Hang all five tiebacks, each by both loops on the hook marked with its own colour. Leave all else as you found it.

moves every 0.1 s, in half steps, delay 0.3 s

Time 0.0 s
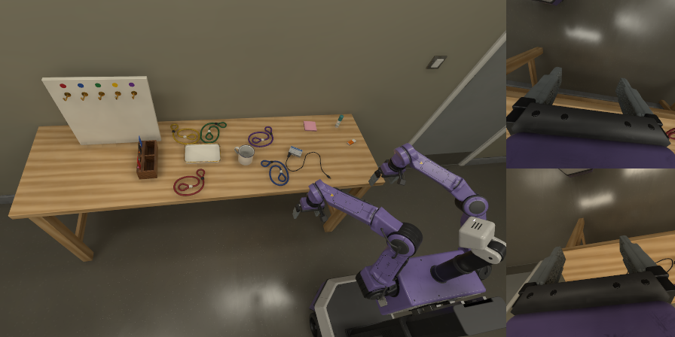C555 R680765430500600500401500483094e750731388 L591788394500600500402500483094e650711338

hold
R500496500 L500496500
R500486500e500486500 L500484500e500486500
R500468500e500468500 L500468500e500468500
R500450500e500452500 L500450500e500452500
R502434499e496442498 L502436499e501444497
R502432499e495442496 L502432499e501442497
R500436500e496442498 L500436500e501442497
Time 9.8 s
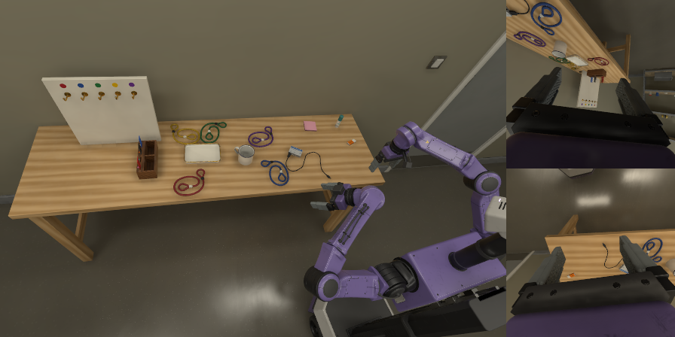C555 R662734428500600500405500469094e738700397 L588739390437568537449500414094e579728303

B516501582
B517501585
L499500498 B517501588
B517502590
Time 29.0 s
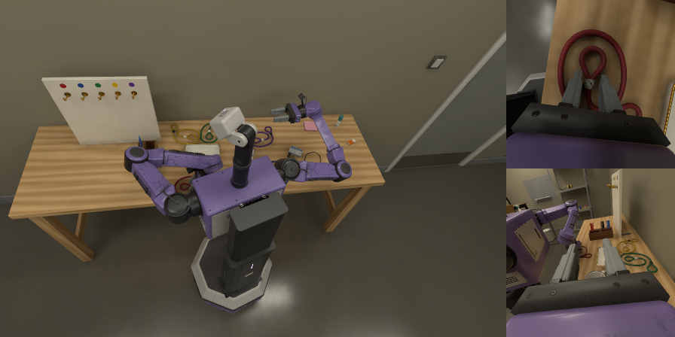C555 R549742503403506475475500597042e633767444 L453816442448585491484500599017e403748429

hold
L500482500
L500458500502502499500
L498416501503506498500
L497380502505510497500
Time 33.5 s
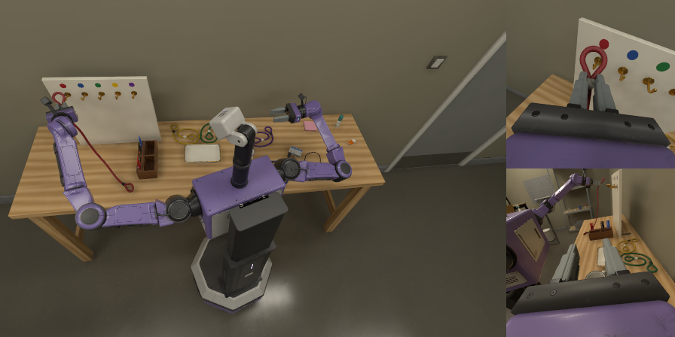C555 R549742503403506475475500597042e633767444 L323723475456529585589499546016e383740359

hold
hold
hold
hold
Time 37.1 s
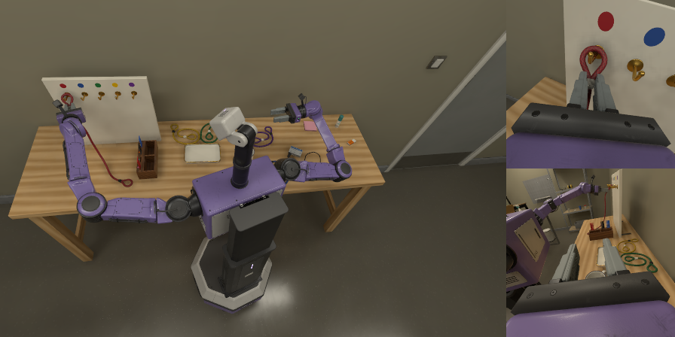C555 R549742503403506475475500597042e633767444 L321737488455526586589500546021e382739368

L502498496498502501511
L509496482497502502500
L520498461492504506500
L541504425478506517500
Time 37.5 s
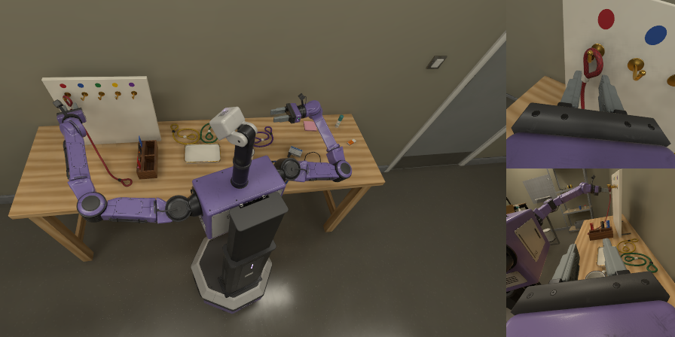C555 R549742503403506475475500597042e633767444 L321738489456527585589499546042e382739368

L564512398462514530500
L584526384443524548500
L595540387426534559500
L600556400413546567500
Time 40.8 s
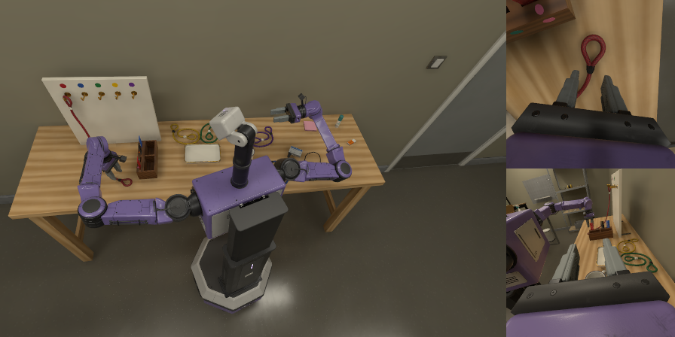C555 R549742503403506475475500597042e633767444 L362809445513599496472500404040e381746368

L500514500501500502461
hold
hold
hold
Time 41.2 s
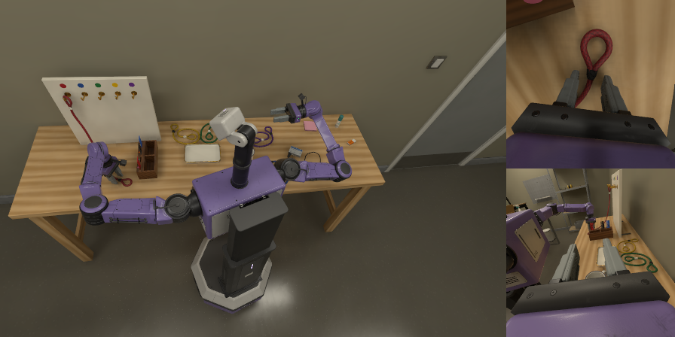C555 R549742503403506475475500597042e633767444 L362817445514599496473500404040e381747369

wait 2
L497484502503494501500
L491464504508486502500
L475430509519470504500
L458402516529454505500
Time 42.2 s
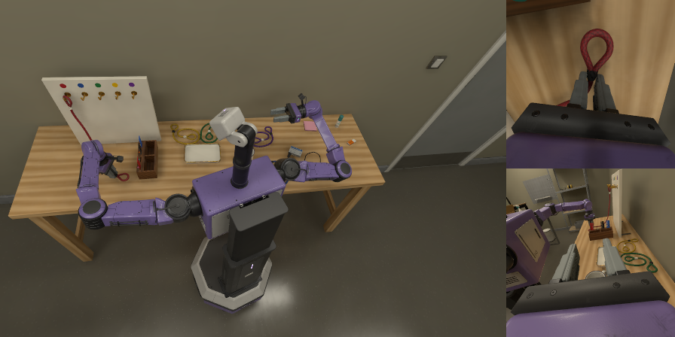C555 R549742503403506475475500597042e633767444 L356804447510599512494513401015e382746363

L397386532558422483500
L394388532562424478500
L392388533564426470500
L391388534566428466500
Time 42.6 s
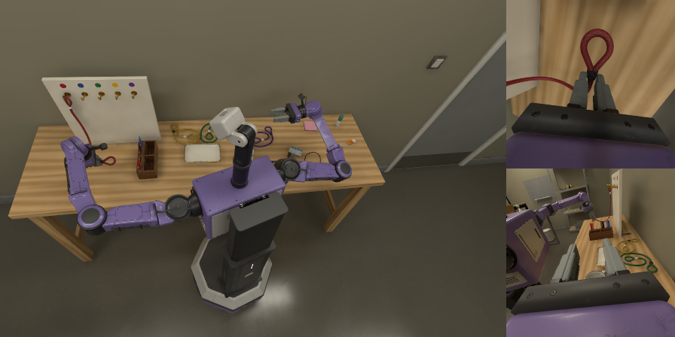C555 R549742503403506475475500597042e633767444 L344788452504592538530535411015e383746359

L396388538569432456500
L401388542572436452500
L413388550576442445500
L428386557580446440500
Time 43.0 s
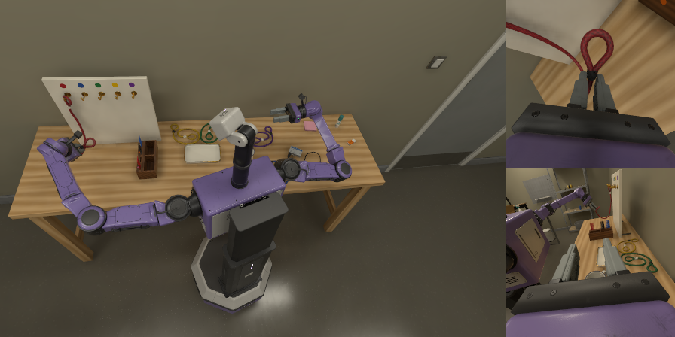C555 R549742503403506475475500597042e633767444 L325768458496571570571552452015e383745358

L453392570579454435500
L480400578577464435500
L511420582567474441500
L532440577556482451500
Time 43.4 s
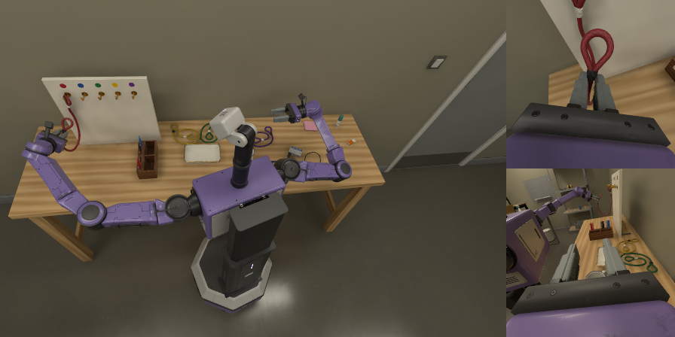C555 R549742503403506475475500597042e633767444 L314752465490544589592539491015e382744362

L540462560540490466500
L538480542524494479500
L524492522
L514498510505500497500
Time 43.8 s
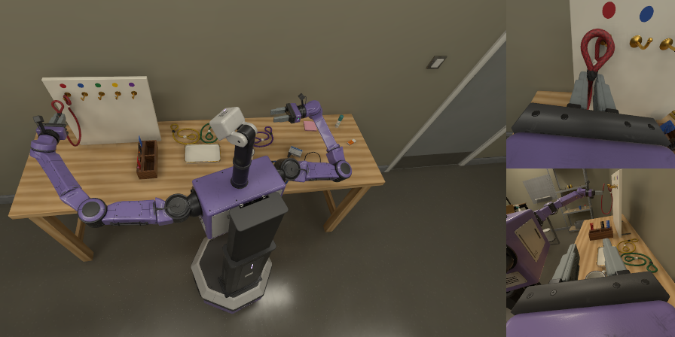C555 R549742503403506475475500597042e633767444 L316739478485512598599505515015e382746365

L505500504
hold
hold
hold
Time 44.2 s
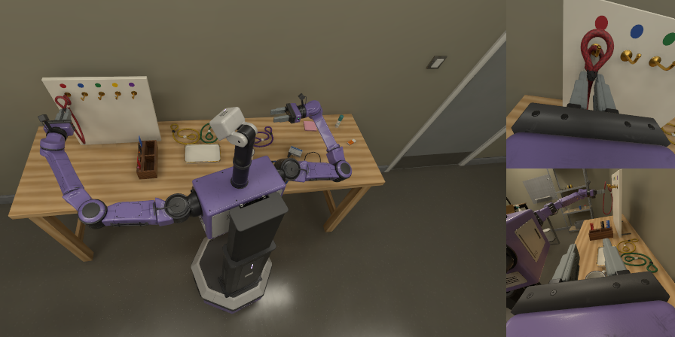C555 R549742503403506475475500597042e633767444 L319738481484508598599500516015e382746364

hold
hold
hold
hold
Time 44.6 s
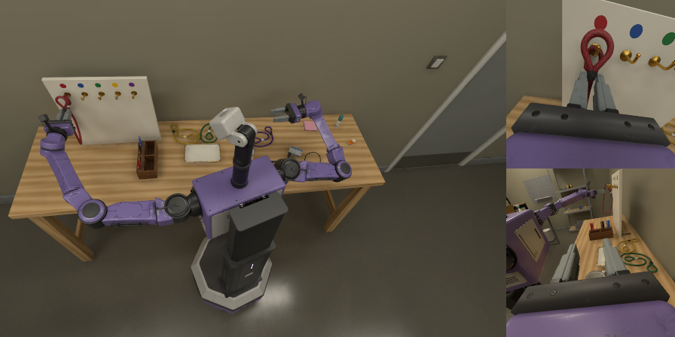C555 R549742503403506475475500597042e633767444 L319738481485508599599500515015e382746364

hold
hold
hold
hold
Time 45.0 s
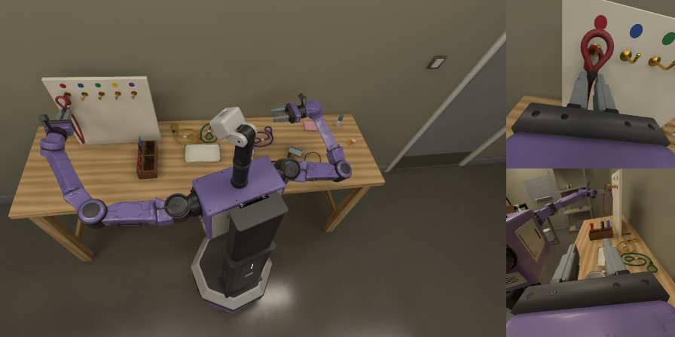C555 R549742503403506475475500597042e633767444 L319738481485508599599500515015e382746364

hold
L500500507
L501502516
L500506529
L499510539
L497514543
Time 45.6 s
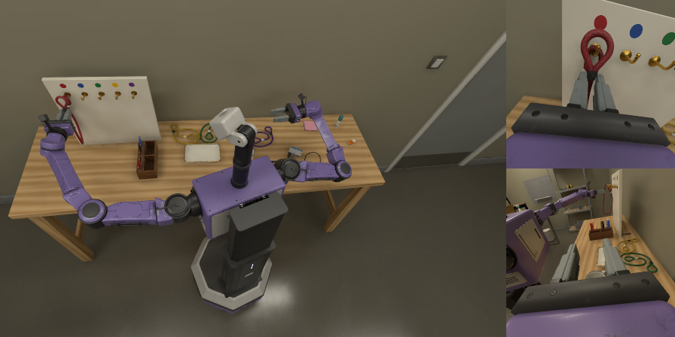C555 R549742503403506475475500597042e633767444 L319738481485508599599500515015e382746365

L497520543
L495524537
L497528531e497516528
L498528518e498522516
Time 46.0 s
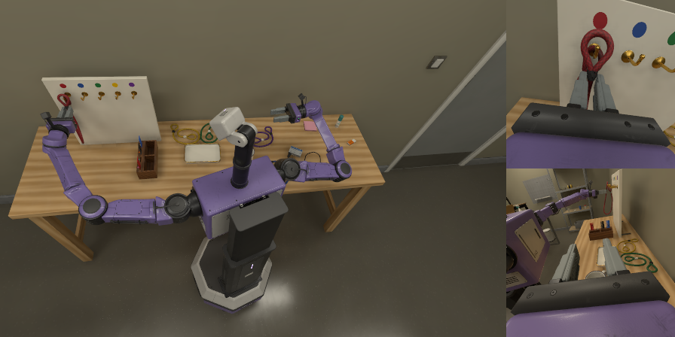C555 R549742503403506475475500597042e633767444 L319739486485508599599500515015e381746369

L500526507
L499516498
hold
hold
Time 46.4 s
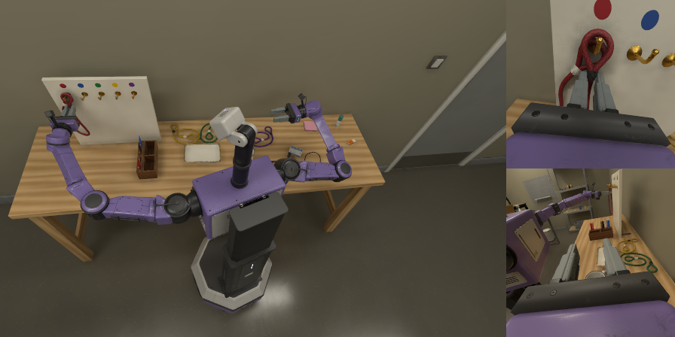C555 R549742503403506475475500597042e633767444 L318743492485508599599500515015e381748374

hold
hold
hold
L500500500
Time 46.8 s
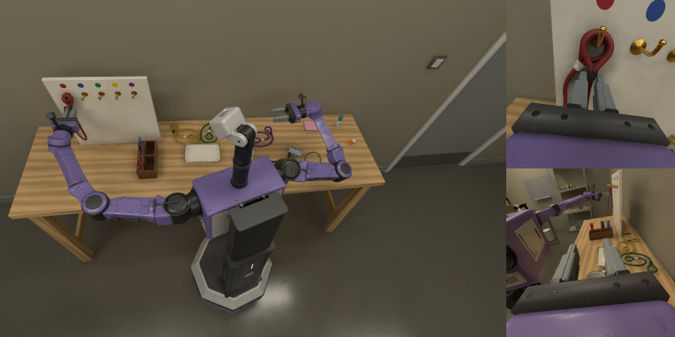C555 R549742503403506475475500597042e633767444 L318745492485508599599500515015e381749374

hold
hold
hold
hold
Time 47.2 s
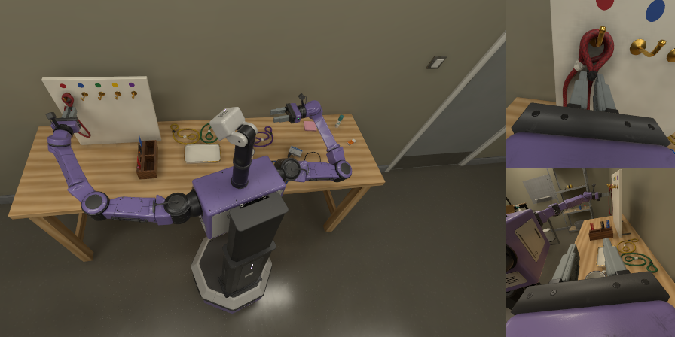C555 R549742503403506475475500597042e633767444 L318745492485508599599500515015e381749374

hold
hold
hold
hold
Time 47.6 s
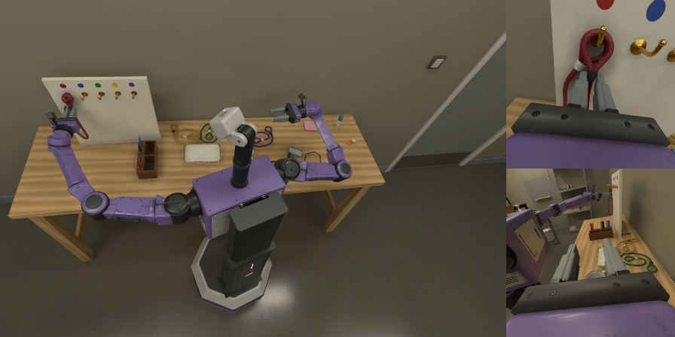C555 R549742503403506475475500597042e633767444 L318745492485508599599500515015e381749374

hold
hold
hold
hold
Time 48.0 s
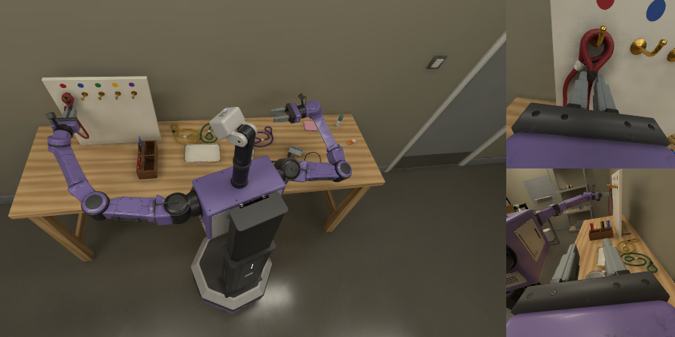C555 R549742503403506475475500597042e633767444 L318745492485508599599500515015e381749374

hold
hold
L500500500500500500517
hold
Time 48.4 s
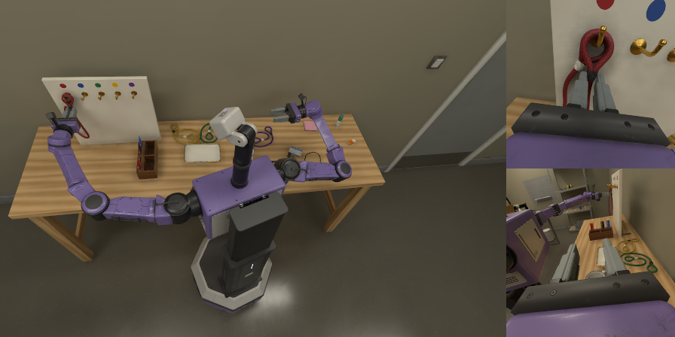C555 R549742503403506475475500597042e633767444 L318745492485508599599500515015e381749374

hold
hold
L504500495500500500510
L510500479498500501500
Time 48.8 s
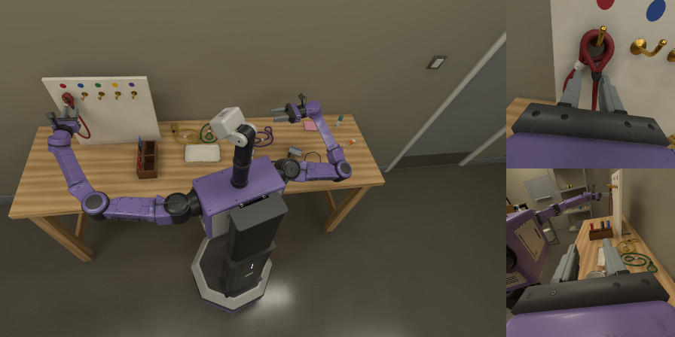C555 R549742503403506475475500597042e633767444 L318745492485508599599500515032e381749374

L526502459495500503500
L556508432488502511500
L591514416478504517500
L628522418469506525500
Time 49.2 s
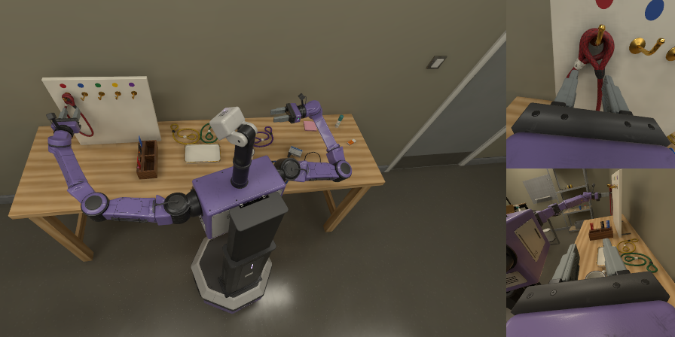C555 R549742503403506475475500597042e633767444 L319745490484508598599500516042e381749373

L653530434461508531500
L670538457454512535500
L677542474449514536500
L679542487448518537500
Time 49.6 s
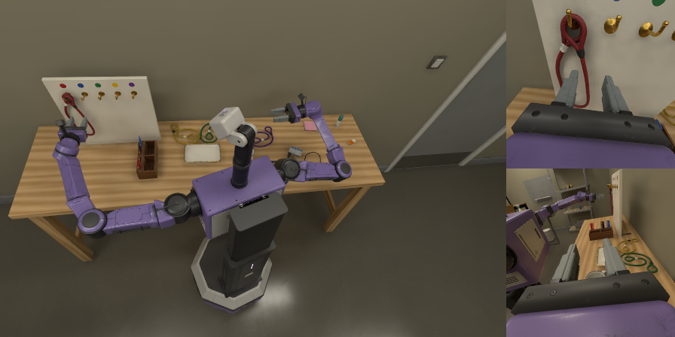C555 R549742503403506475475500597042e633767444 L336748477485520597598514513042e385749351

L680542496448520537500
L680542503448522537500
L680544510447526535500
L679544516446528534500
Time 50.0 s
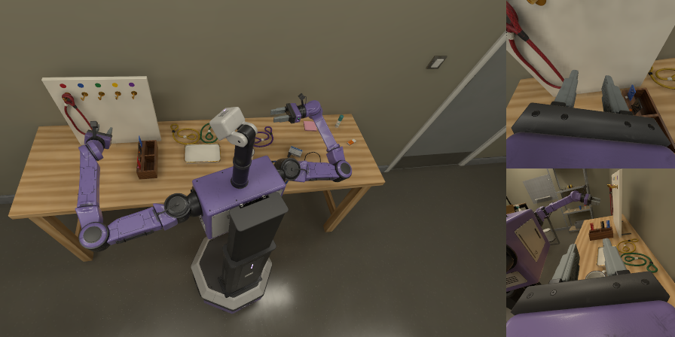C555 R549742503403506475475500597042e633767444 L364755474486542590594535498042e388750344

L677542522447532533500
L676542530446536531500e465470636
L672540539445540529500e473462666
L667538553441544527500e487456694
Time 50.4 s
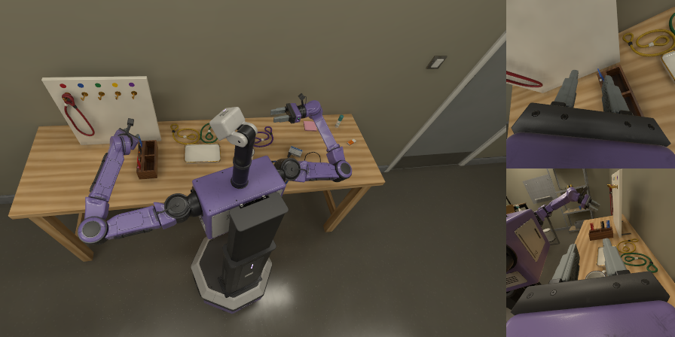C555 R549742503403506475475500597042e633767444 L392762475488564576584548473042e384747353

L658536568442548524500
L640530587441550523500
L620526608443552519500
L591520629445554515500
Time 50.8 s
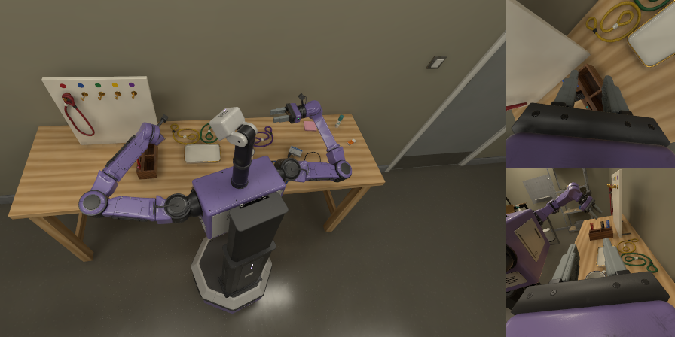C555 R549742503403506475475500597042e633767444 L415767481491580559569548445042e381743373

L568524642449552510500
L543536644454550507500
L528554637459548503500
L519580615464544500500
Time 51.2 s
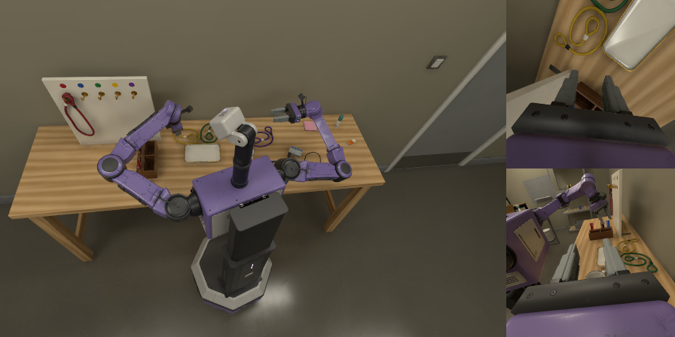C555 R549742503403506475475500597042e633767444 L433772498495594533544531416042e389733406

L512602590467538498500
L506602560477530498500
L502586535484520498500
L498554516
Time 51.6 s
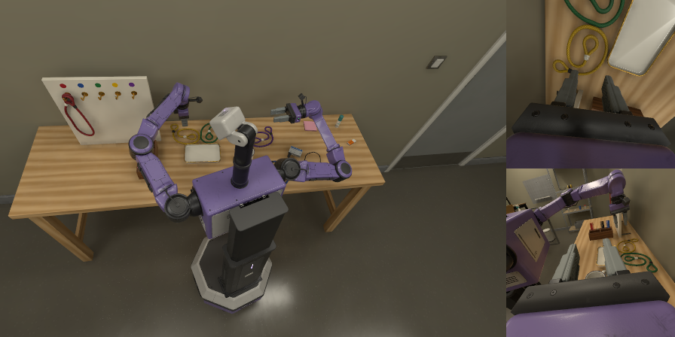C555 R549742503403506475475500597042e633767444 L439780519499600509520509403042e411731432

L496528505
hold
hold
hold
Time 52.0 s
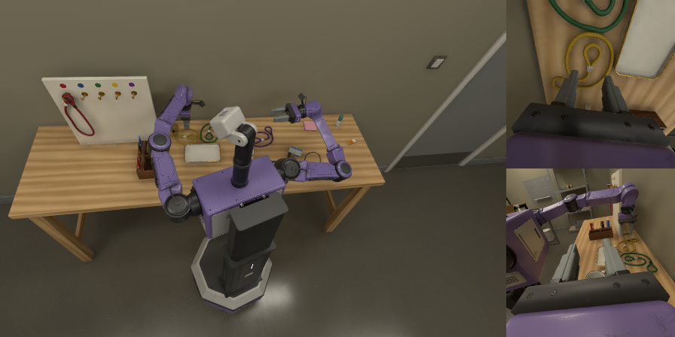C555 R549742503403506475475500597042e633767444 L440793525500600499509499400042e425739442

hold
L491518497500500500497
L481538496500498500496
L468570492
L463592491502498499500
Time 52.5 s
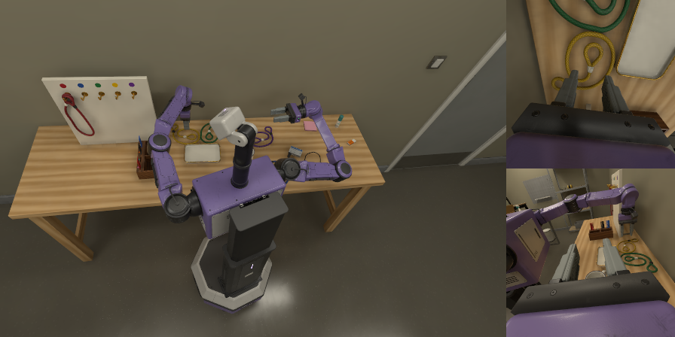C555 R549742503403506475475500597042e633767444 L439794525500600500509500400042e425739442

L467604490502498499500
L474600493
L485580496
L492556498
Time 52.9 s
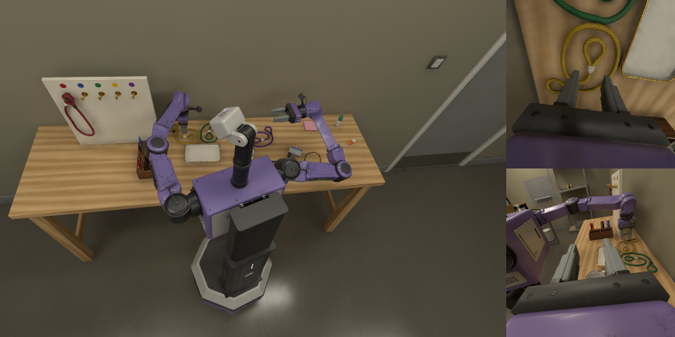C555 R549742503403506475475500597042e633767444 L434807524500600500511500401038e421745441

L497532499
hold
hold
hold
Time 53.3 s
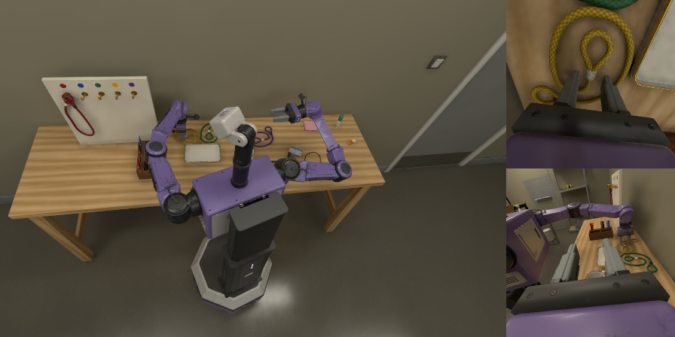C555 R549742503403506475475500597042e633767444 L432817523501600500511500401038e420750441

L500500500500500500462
hold
hold
hold
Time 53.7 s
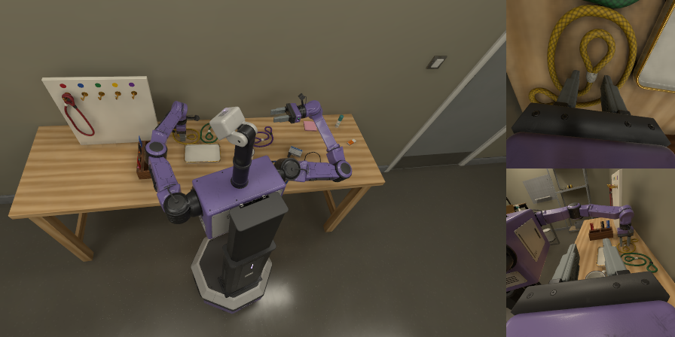C555 R549742503403506475475500597042e633767444 L432818523500600501511500401038e420751441

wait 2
L499480498501498502500
L499456498503496501500
L497414499506494501500
L496380498508492502500e473446482
L493350497514488503500
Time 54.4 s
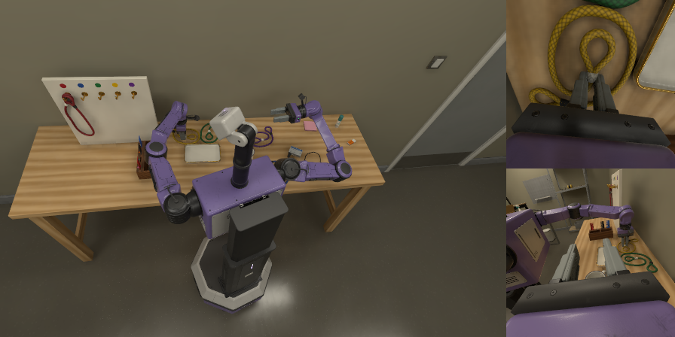C555 R549742503403506475475500597042e633767444 L432818523500600501511500401016e420751441

L492334496518486505500
L489326495522484504500
L490324492525484505500
L487322492529482505500
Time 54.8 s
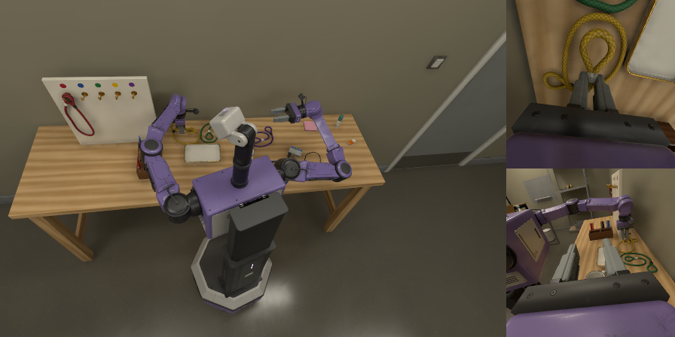C555 R549742503403506475475500597042e633767444 L431799523499600506516506402016e415740437

L486322490532482505500
L483322489535482506500
L481322489537482505500
L481322489538480503500
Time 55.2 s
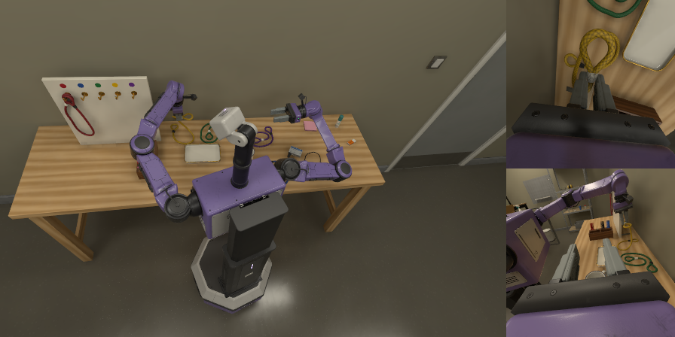C555 R549742503403506475475500597042e633767444 L430775522495598518523519405016e411730432

L481322489542480501500
L480322487543480503500
L478322486544482502500
L477320484546482501500e500456460
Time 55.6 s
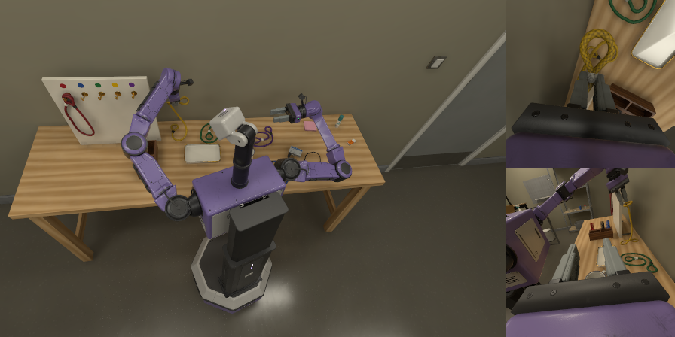C555 R549742503403506475475500597042e633767444 L427746521490593536532537413016e408719424

L478320481548482500500e502460463
L474320479548482500500e505464463
L470322472548482500500
L465324466547482498500
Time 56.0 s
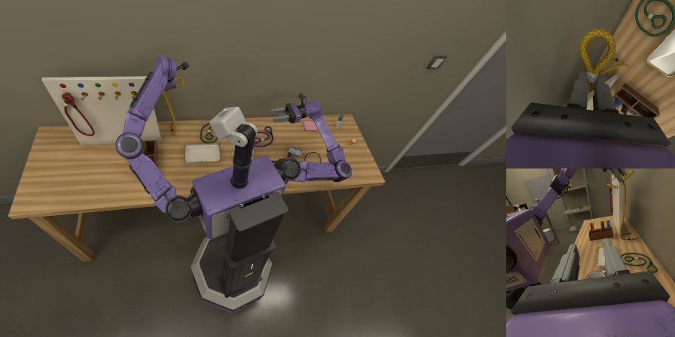C555 R549742503403506475475500597042e633767444 L424715518484580558541559430016e408709416

L460328457545482496500
L451332448545482496500
L445338438543482496500
L435348428542482494500
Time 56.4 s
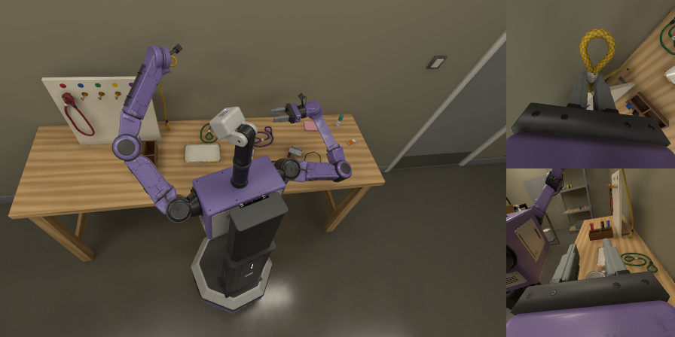C555 R549742503403506475475500597042e633767444 L419687514479563575548573452016e409703410

L428358416537482495500
L420374404534480494500
L412388393530480495500
L405408383526480495500
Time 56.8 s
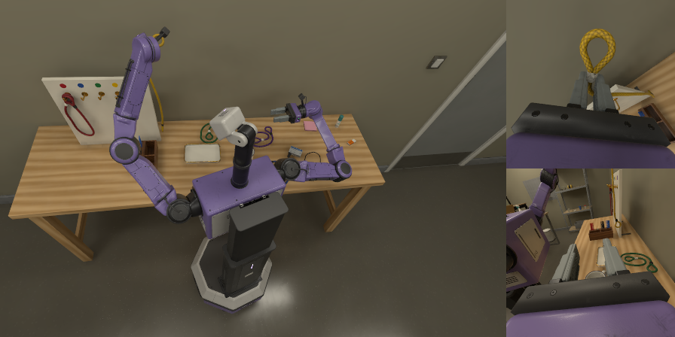C555 R549742503403506475475500597042e633767444 L411664506473547584553580472016e410699405

L397428374519480497500
L393450367514480496500
L391468364509480496500e466514431
L388486360506480494500
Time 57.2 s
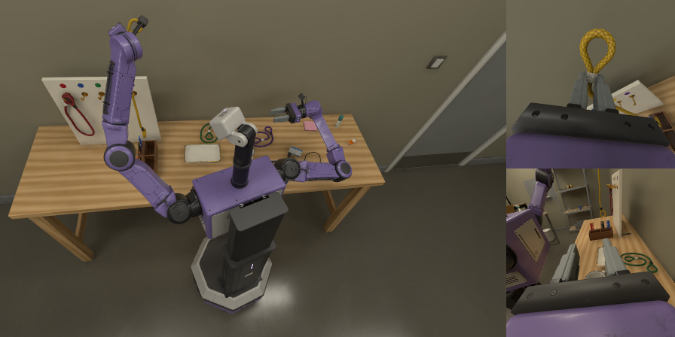C555 R549742503403506475475500597042e633767444 L396644488465532588558581494016e407697393

L388502360503480493500
L389522362499480488500
L393540367499482484500
L400566374496482476500
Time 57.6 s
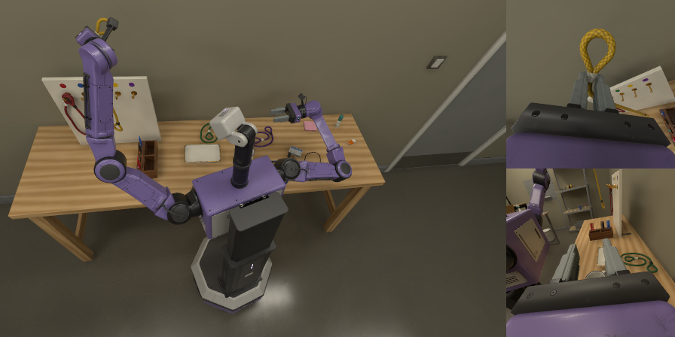C555 R549742503403506475475500597042e633767444 L381639469457528586560580503016e403698384

L408590386495484470500
L424620407492486462500
L441642429489490454500
L464662457486492449500
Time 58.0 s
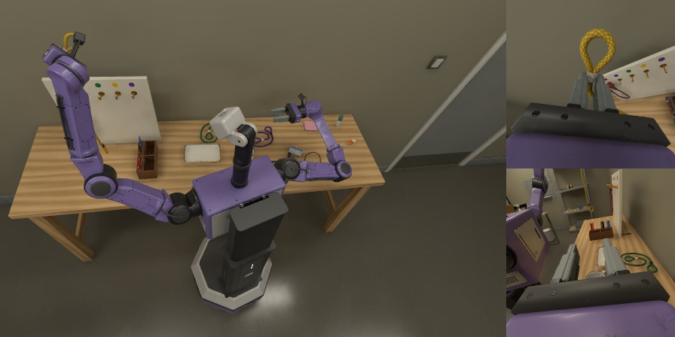C555 R549742503403506475475500597042e633767444 L364644448451531581565576510016e397704372

L481672479485496445500
L501676504485496445500
L511676524485498445500
L524670547485498448500
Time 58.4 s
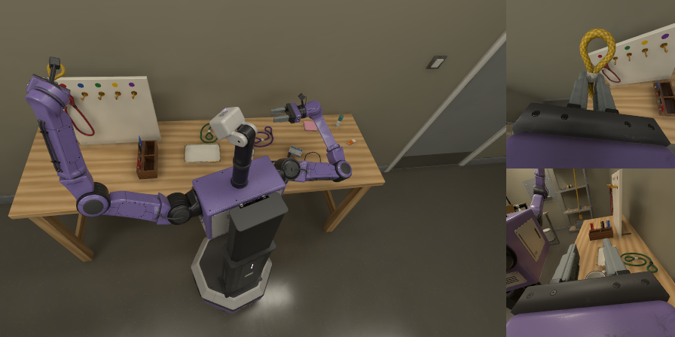C555 R549742503403506475475500597042e633767444 L353664435454545576579560512016e391716362

L530662564487498451500
L537648586487496456500
L542634604491494461500
L546616620494494466500
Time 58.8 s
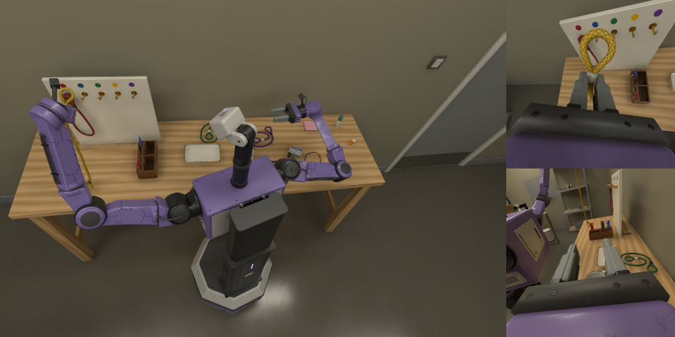C555 R549742503403506475475500597042e633767444 L354692437468563571593536510016e387729357

L551600634497494471500e489502548
L552582643499494477500
L554566647502494482500
L550550640504494488500
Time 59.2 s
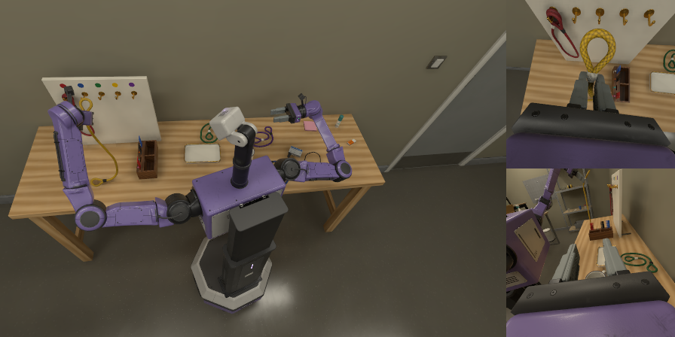C555 R549742503403506475475500597042e633767444 L360714452482573566598514511015e385733358

L544536624504496492500
L532522596504496495500
L524512568
L514504539
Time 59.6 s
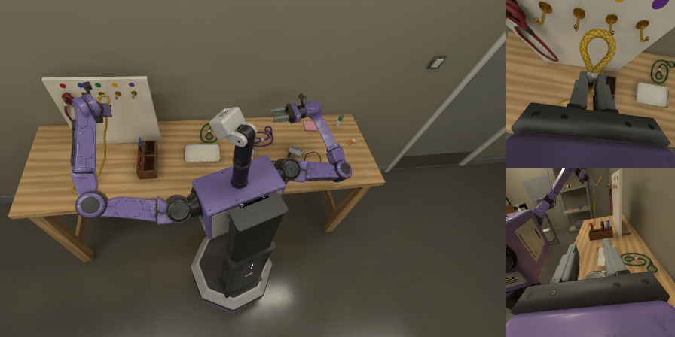C555 R549742503403506475475500597042e633767444 L369727477488575565599502515015e384731372

hold
hold
hold
hold
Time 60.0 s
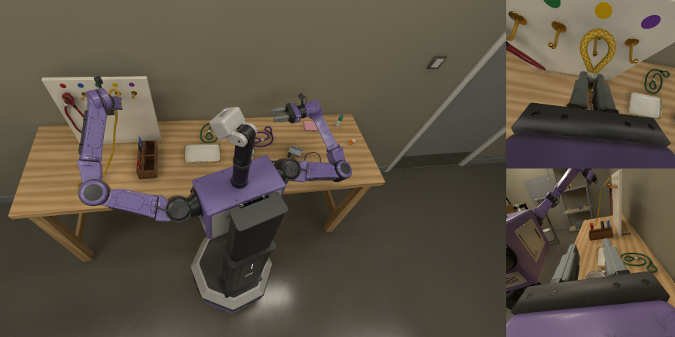C555 R549742503403506475475500597042e633767444 L372730487489575566599500516016e384729377

hold
hold
hold
hold
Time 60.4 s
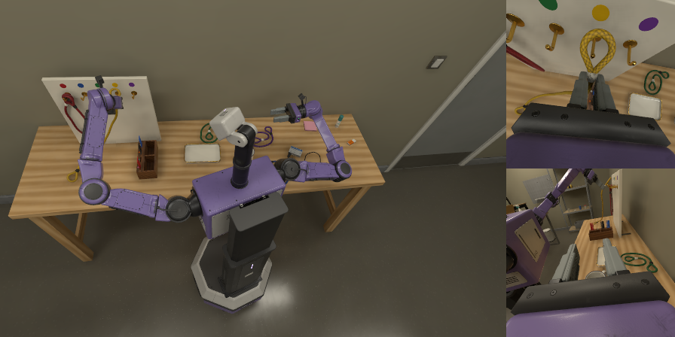C555 R549742503403506475475500597042e633767444 L373729488489574566599500516016e384729378

hold
hold
hold
hold
